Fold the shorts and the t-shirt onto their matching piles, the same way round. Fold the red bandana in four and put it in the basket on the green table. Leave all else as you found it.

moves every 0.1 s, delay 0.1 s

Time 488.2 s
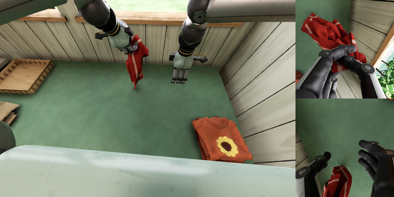C557 R539607352501599514492515401060t500460645i523538646m500538646r477538647e596516301 L482581370527580554507443582000t500496641i523513639m500482650r477508641e394527306 E505557

L479486478493495499500e488481481
L482488479494495499500m500529488e490484483
L485489481495496499500e491487484
L488491484496496499500e493490487
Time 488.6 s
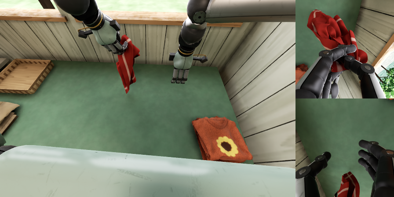C557 R539607352502599514492515401060t500460645i523538646m500538646r477538647e596516301 L472575359525585546498453588000t500495641i523513639m500482650r477509640e387519297 E505557

L491494487497497500500e496493491
L494495490497498500500e497495493
L497497494e499497496
L499497497
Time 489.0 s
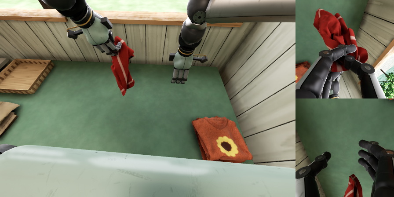C557 R539607352502599514492515401060t500460645i523538646m500538646r477538647e596516301 L467572354524587543494457590000t500495640i523513639m500482651r477509640e384515292 E505557

L500499498
hold
hold
hold
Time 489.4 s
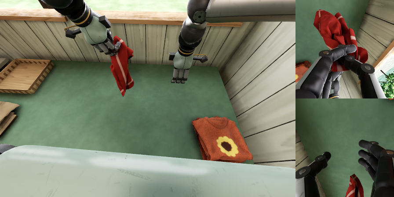C557 R539606352502599514492515401060t500460645i523538646m500538646r477538647e596515301 L467571353524587542494458590000t500495640i523513639m500482651r477509640e384515291 E505557

hold
hold
hold
hold
